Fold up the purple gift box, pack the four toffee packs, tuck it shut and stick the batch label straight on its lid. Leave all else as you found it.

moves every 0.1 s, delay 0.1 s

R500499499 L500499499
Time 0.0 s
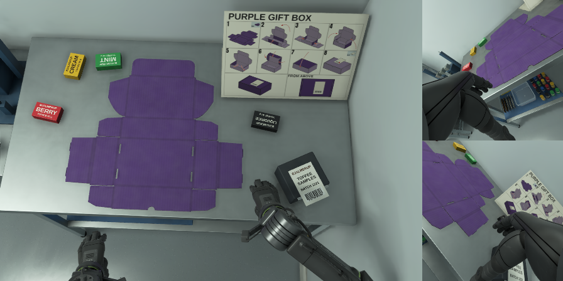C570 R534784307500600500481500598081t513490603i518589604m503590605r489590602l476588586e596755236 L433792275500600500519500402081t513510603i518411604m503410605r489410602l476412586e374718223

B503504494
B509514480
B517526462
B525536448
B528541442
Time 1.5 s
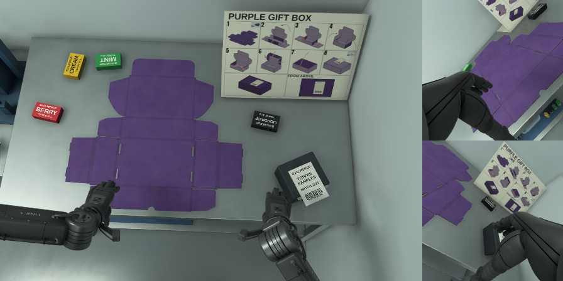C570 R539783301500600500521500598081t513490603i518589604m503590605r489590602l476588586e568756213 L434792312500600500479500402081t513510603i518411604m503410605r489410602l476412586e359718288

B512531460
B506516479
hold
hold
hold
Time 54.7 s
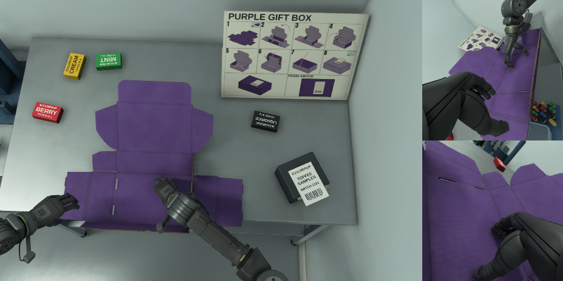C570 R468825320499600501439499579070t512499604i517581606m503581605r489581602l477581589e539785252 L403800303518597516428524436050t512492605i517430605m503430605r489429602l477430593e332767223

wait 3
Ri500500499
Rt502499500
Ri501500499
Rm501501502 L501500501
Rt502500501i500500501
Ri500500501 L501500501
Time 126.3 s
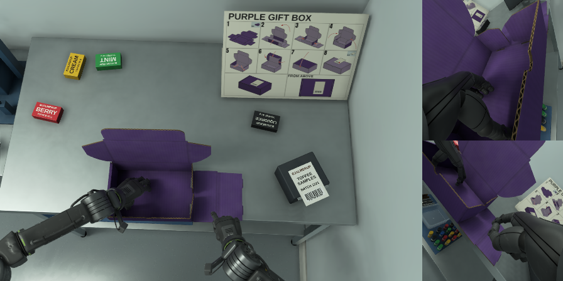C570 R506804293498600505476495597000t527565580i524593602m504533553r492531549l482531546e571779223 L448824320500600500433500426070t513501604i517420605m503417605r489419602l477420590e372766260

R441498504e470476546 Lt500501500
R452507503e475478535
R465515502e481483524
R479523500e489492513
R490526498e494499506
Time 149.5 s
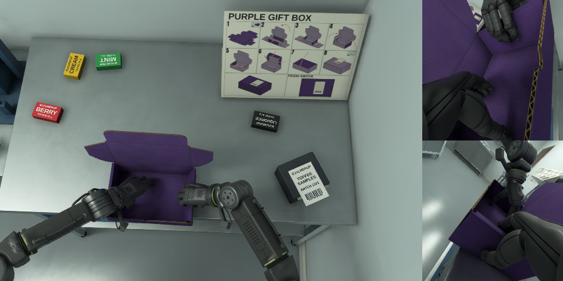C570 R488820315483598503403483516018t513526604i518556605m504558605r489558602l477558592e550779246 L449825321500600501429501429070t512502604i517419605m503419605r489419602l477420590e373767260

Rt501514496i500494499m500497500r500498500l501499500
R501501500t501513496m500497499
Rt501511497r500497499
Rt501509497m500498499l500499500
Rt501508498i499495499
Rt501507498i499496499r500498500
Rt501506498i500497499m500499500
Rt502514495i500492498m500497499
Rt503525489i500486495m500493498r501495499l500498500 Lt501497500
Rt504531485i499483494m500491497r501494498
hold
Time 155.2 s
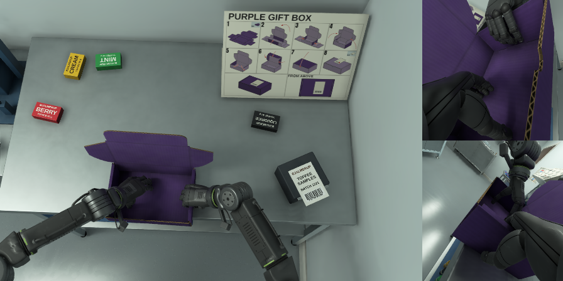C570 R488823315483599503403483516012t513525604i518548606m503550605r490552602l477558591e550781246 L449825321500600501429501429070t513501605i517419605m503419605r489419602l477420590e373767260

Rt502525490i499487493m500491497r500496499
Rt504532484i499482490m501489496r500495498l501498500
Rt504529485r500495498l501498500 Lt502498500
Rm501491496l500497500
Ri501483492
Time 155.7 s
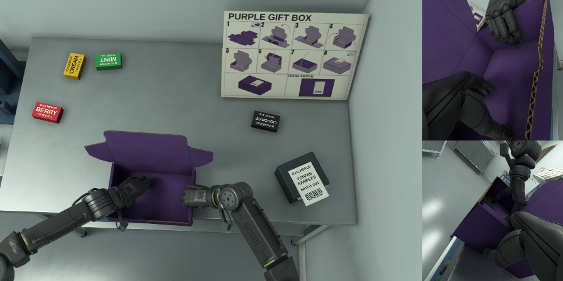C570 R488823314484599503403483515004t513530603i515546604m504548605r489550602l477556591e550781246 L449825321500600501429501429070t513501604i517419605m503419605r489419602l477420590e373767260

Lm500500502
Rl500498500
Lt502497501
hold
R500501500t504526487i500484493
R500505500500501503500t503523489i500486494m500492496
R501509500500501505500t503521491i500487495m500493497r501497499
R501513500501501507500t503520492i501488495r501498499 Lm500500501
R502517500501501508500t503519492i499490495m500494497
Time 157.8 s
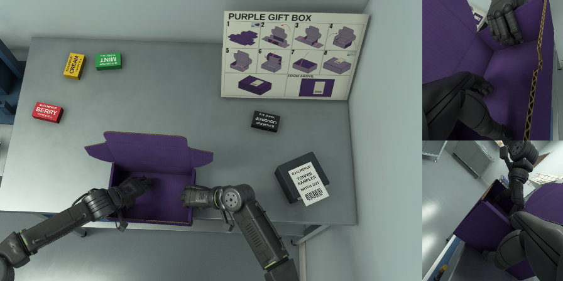C570 R488824315478597505404477514008t512526603i518546605m503548604r490550602l475562591e551783245 L449825321500600501429501430070t513502604i517419605m503419605r489419602l477420590e374768261

R501496500t500495500i500508500m500508500r500506500l501503500
R501496500t500487500i500516500m500513500r500512500l500509500
Rt500482501i500519501m500513501r500512501l499517498
Ri500516501m500515501r500514501l499517497
Rt500493501r500509500l501513496 Lt502498501
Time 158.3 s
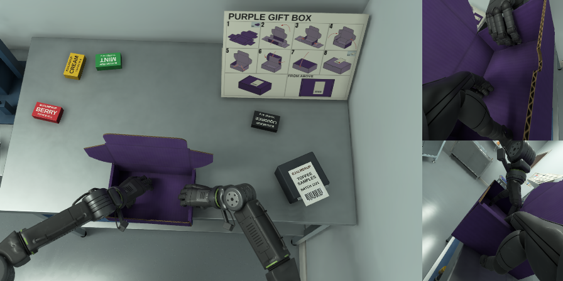C570 R488823315477597504404476515039t512512604i518565605m503562605r490563602l475576591e551783245 L449825321500600501429501430070t513502604i517419605m503420605r489419602l477420590e373768261

Rl502501500
Rl502495502
Rl500493503
Rl500494502 Lm500501502
hold
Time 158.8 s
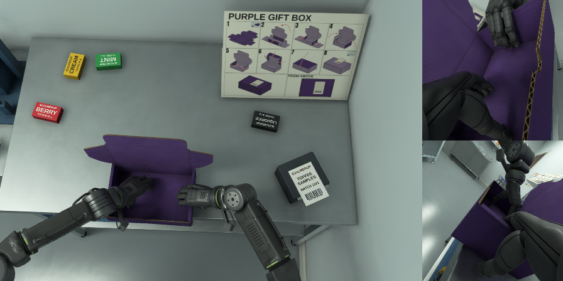C570 R488823315476597504404476516050t512508605i518570606m503570605r490571602l477577591e551783245 L449825321500600501429501430070t513502605i517419605m503420605r489419602l477420590e373767261

Rl500499501
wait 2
R500485500l500497501
R500468500
R503454500499501501500
R508449500498503502500e507475499 Lt502498499m501500501
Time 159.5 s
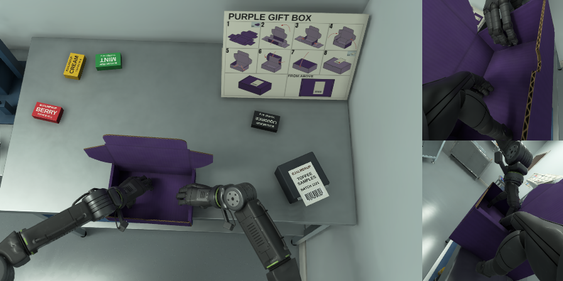C570 R489817315476597504404476516050t512508605i518570606m503570605r490571602l477574592e552780245 L449825321500600501429501430070t513502605i517419605m503420605r489419602l477420590e373767260

R521453501497508504500e514478492
R535460501495513507500l500501500 Lt502499499
R547470502493518510500 Lt502499500
R553480502492520511500 Lt502499501m500501502
R551487504492521511500
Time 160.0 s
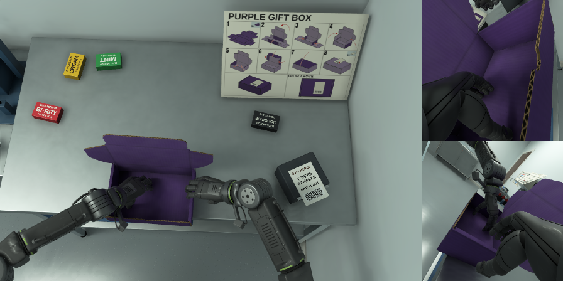C570 R499801315470595503410470531050t512508605i518570606m503570605r490571602l477575592e559774239 L449825321500600501429501429070t513502604i517419605m504419605r489419602l477420590e373767260

R546491506491521511500 Lm500501502
R536492509491521511500
R527494511490521511500
R518495512489521510500
R512495514489521510500e504496495
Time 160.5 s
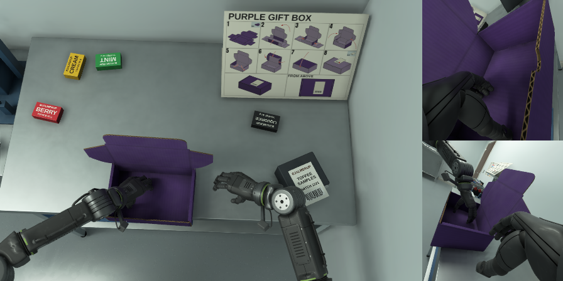C570 R514797318456590502427463558050t512508605i518570606m503570605r490571602l477575592e565775233 L449825321501600502429501429070t513502604i517419605m503420605r489419602l477420590e373767260

R507496515489521510500
R504496516489521510500 Lm500500501
R502497516489521509500
R500497517488521509500 Lm500499501
R499497517488521509500
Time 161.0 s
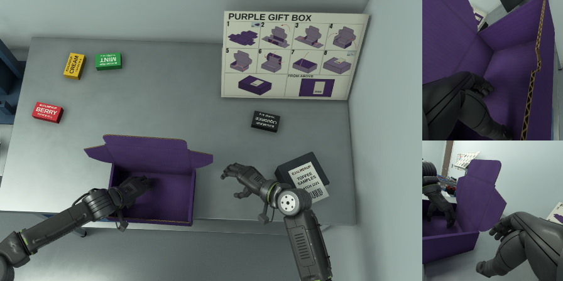C570 R517795324445584502452467581050t512508605i518570606m503570605r490571602l477575592e565773233 L449825321500600501429501429070t513502604i517419605m503420605r489419602l477420590e373767260

R498497517488521510500
R497498517489521509500 Lm500499502
R495498517489522509500
R493498517489522509500
R490499517489521509500
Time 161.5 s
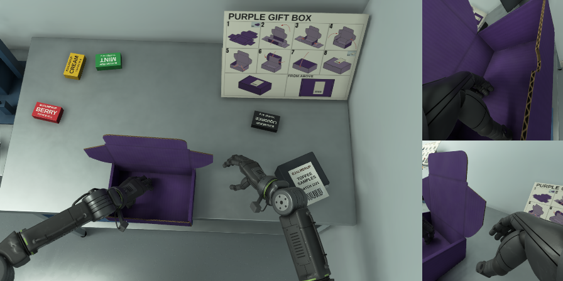C570 R516794331436577506481477595050t512508605i518570606m503570605r490571602l477575592e565771234 L449825321500600502429501429070t513502604i517419605m503420605r489419602l477420590e373767260

R483502516489519509500e493486509
R475505514490517508500
R466510509493513506500
R461512505
R469510502
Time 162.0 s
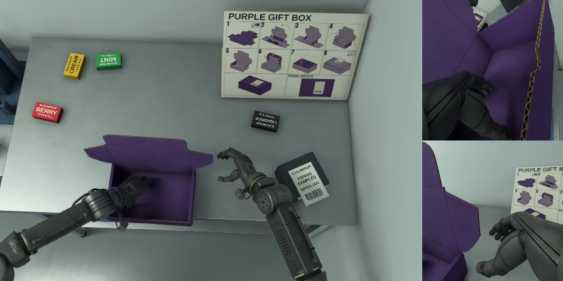C570 R507796336430571512506489599050t512508605i518570606m503570605r490571602l477575592e561766238 L449825321501600502429502429070t513502604i517419605m503420605r489419602l477420590e373767260

R481506500 Lm500498501
hold
hold
hold
hold
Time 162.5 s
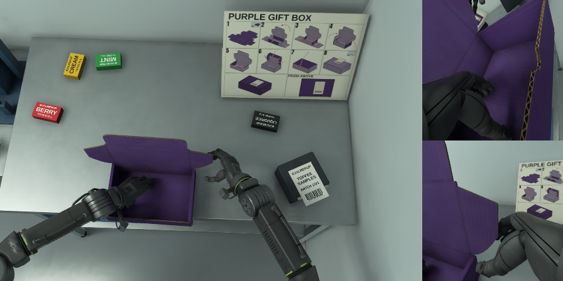C570 R501798336430570513508490599050t512508605i518570606m503570605r490571602l477575592e560766239 L449825321500600501429501429070t513502604i517419605m503419605r489419602l477420590e373767260

R497502495
R496503490
R496503486
R497502484
R497502483
R497502482e508493491
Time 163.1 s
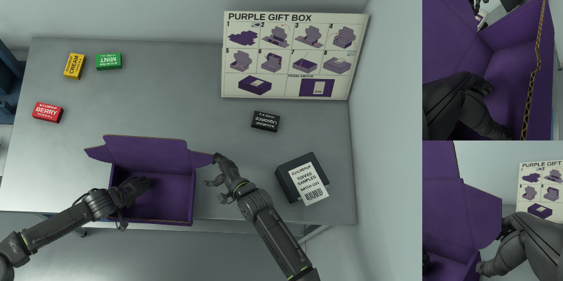C570 R500798332430570513508490599050t512508605i518571606m503570605r490571602l477575592e563764236 L449825321500600501429501429070t513502604i517419605m503419605r489419602l477420590e373767260

R496502482e508491490
R495503482
R493503482
R491504483i500496500
R488502485 Lt502498501
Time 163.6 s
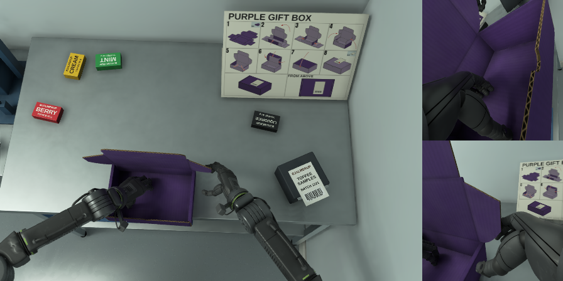C570 R499799325430570513508490599052t512508605i518574605m503571606r490571602l477575592e566761233 L449825321500600501429501429070t513502604i517419605m503420605r489419602l477420590e373767260

R485502487i500494500
R483500490i500493500
R481499493 Lm501497501
R480497497i500493500
R480496499e491494510
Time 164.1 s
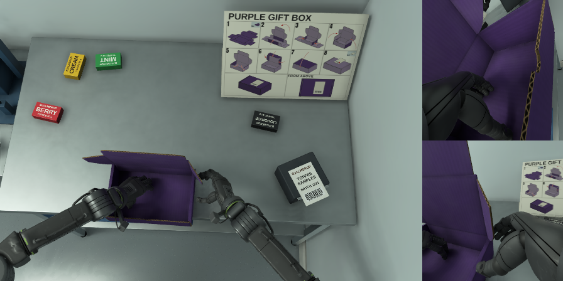C570 R494799321430570513508490599051t512508605i517572605m503571606r490571602l477575592e566760233 L449825321500600501429501429070t512502605i517419605m503420605r489419602l477420590e373767260

R485497500
Ri502495499 Lt502498500
R494499500
Ri502497500 Lm500497501
Ri502499500 Lt502499500
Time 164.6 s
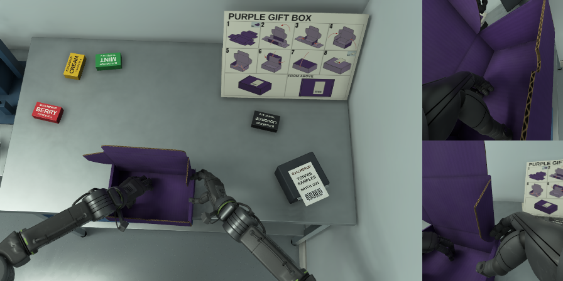C570 R490799321430570513508490599048t512508605i517567604m503571606r490571602l477575592e564758234 L449825321500600501429501429070t513502605i517419605m504419605r489419602l477420590e373767260

Ri502500501
Lm500497502
Ri501501501
hold
Ri500502500
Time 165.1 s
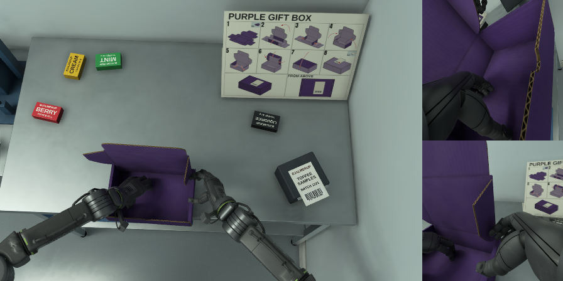C570 R490799321430570513508490599049t512508605i518568606m503571606r490571602l477575592e564758234 L449825321500600501429501429070t513502604i517419605m503419605r489419602l477420590e373767260

R501499501t500498500i500504500m500502500r500503500 L499507499t501497500i500503500m500501501r500503500l500503501
R515497505t500492500i500511500m500508500r500508500l500505498 L499491499t500495500i500505500m500508500r500506500l500505502
R533493508t500490500i501515499m500510500r500510500l500507497 L499472499i500505500m500510500l500505502
R547486506500498498500i501514499 L498452499499500500500t500495500i500505500r500505500l500504501
R552479497501496495500i500505499 L495439498499499499500t500495500i500506500r500505500
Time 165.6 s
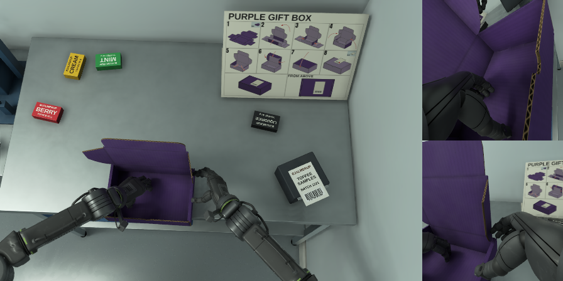C570 R495798323430571512508490599067t512500605i519581605m503579606r490579602l477578590e566759232 L449822321500600500429500429059t513497604i517424605m503427605r489425602l477425592e372765260

R543475484502491490500i499498500 L485438498499496496500t500498500i500501500m500500499e486475492
R528477474503488486500 L473443502498493493500t500487499i500507500m500504499e480479489
R509482470503486482500 L458454505496490488500t500498500i500502500m500501500
R493486469503485480500 L446467508495487485500t500492500i500505500m500502500
R479490470503486479500 L438477508494485483500t500504500i500499500m500498500
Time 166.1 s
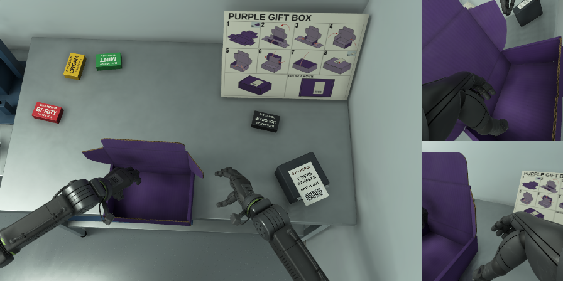C570 R509790317441580507494487599071t512498605i518581605m503581606r490581602l477579590e572758224 L441800322508600498435504424046t513489604i517431605m503431605r489429602l477428592e363758255

R469492472502486478500 L434485509494484482500t500503500m500499500
R462496476502486478500e486478515 L435489509494483481500
R458499482502486478500 L438491511494483481500i500499500
R454505491503486479500 L447493514494483481500e478510482
R451511501503485480500 L458495518494484481500
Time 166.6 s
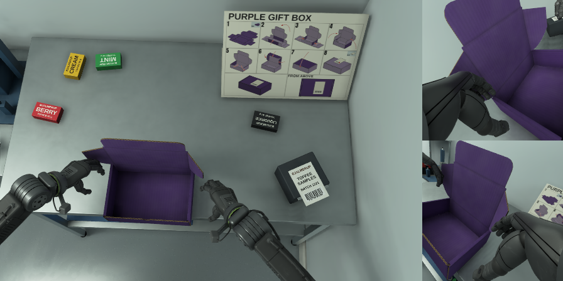C570 R497789307465594501472489595071t512498605i518581605m503581606r490581602l477579590e567750228 L417794326534594495455511411049t513492604i517430605m503430605r489429602l477428592e349763245

R448518514502484481500 L470497522494484481500
R446525524502483482500 L479498526494484481500
R447531529502483483500 L486499528495484481500
R450536529502485485500e442506544 L493500528495484480500
R460543523502488488500 L505504525495485481500
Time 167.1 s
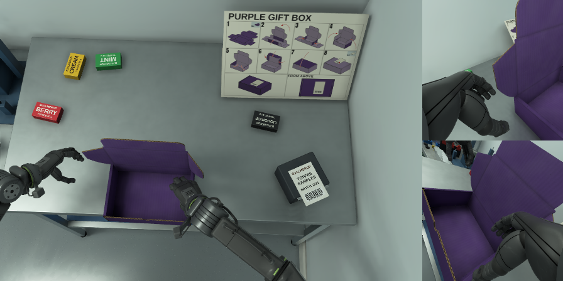C570 R478797314490600498450497586071t512498605i518581605m503581606r490581602l477579590e548749246 L407793336557582497478512403050t513492604i517430605m503430605r489429602l477428592e349767245

R472548516502491491500 L518507520496487483500
R484551509 L532512510497491489500
R493552504 L538513502499494494500
R498550501e491524508 L532510497e510498507
R500546499e493520506
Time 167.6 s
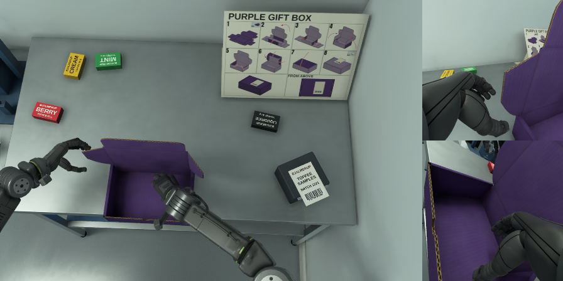C570 R469816320501600499441501581071t512498605i518581605m503581606r490581602l477579590e538756253 L416796342571570503494510401050t513492604i517430605m503430605r489429602l477428592e353770249

R500537498e494517505
R500527498
hold
R502512498m501500501
Rt501500500
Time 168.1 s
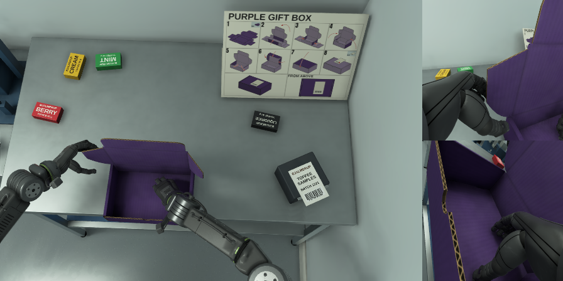C570 R468826320500600501441499581070t512498605i518581605m502581604r490581602l477579590e537760254 L419797341571570504495510401050t513492604i517430605m503430605r489429602l477428592e353769249

R502512499
hold
Rt501501500
Rm501501502
Rm502501502
Rt501502500i500499500 L501500501
L502500502
Rt501502501m501501503
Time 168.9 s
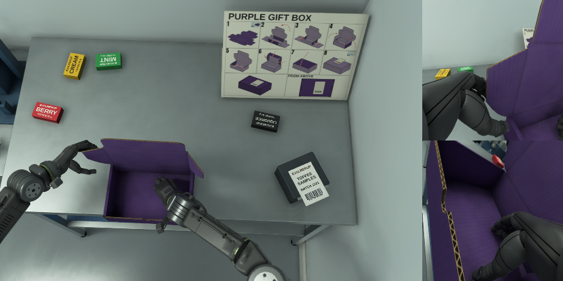C570 R469826320500600501441499581071t513497604i518581605m503580604r490581602l477580590e537760254 L419797341571570504495510401050t513492604i517430605m503430605r489429602l477428592e354769249

hold
Rt501503501m501502503
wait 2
L501503496
L501505491499501500500
L501506487
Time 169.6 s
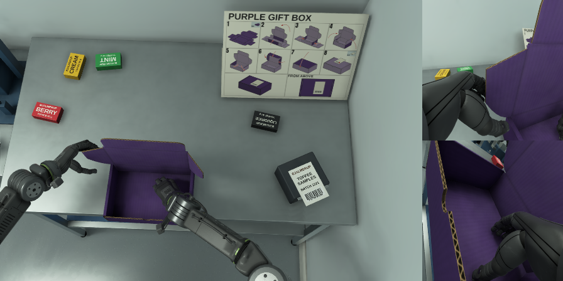C570 R469825320500600502441498581070t513498605i518580605m504580605r490581602l477580590e537760254 L420797341571570504495510401050t513492604i517430605m503430605r489429602l477428592e353769249

Rt500503500 L500504484
L500503483
L500502483
Rm501503502 L502502483
L503503483
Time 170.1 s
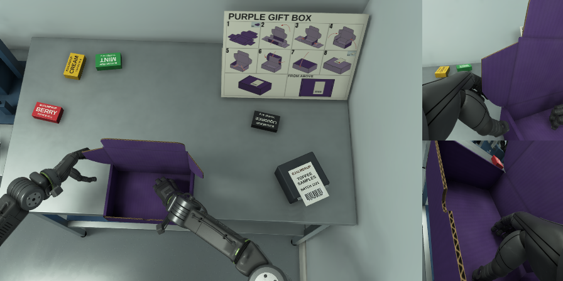C570 R469825320499600502441498581070t513497604i518580605m504580605r490581602l477580590e537760254 L420798334571570503494510401050t513492604i517429605m503430605r489429602l477428592e349768245

L505503483
Rt500504501 L506503484
Rm501503501 L509503485i501503500
L512502486i501505500
L515500489
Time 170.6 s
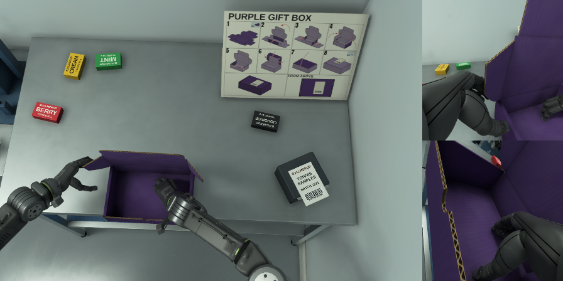C570 R469825320499600502441498581070t513497604i518580605m504580605r490581602l477581590e537760254 L421799329571570503494510401052t513492604i517426605m503429605r489429602l477428592e346767243

L517499491i501506500
Rt500505501m501504502e498505501 L519497494i501506500e505492505
L519496497i502507501
L515496498
hold
